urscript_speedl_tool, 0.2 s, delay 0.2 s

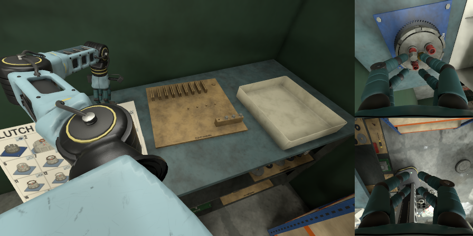R 462 366 -100, 0 100 0, 25 0 -97, 15, tips 19 -16 131, 19 15 131, -19 16 131, -19 -16 131. L -336 520 564, -16 98 -14, 16 -11 -98, 21, tips 19 19 131, 19 -19 131, -19 -18 131, -19 18 131. Base. Head 58 49. Camera 639, 0 75 66, 100 0 0

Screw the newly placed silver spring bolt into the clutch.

speedl(in_tool([0.000, 0.000, 0.000, 0.00, 0.00, 0.00]), a=5) # right
rq_move(221) # right
set_thumb([0.000, 0.000, 0.000]) # right
set_index([0.000, 0.000, 0.000]) # right
set_middle([0.000, 0.000, 0.000]) # right
set_ring([0.000, 0.000, 0.000]) # right
speedl(in_tool([0.006, 0.035, 0.005, -0.39, 0.25, -2.16]), a=5) # left
rq_move(207) # left
set_thumb([0.000, 0.000, 0.000]) # left
set_index([0.000, 0.000, 0.000]) # left
set_middle([0.000, 0.000, 0.000]) # left
set_ring([0.000, 0.000, 0.000]) # left
set_base([0.000, 0.000, 0.00])
set_head([0.00, 0.00])
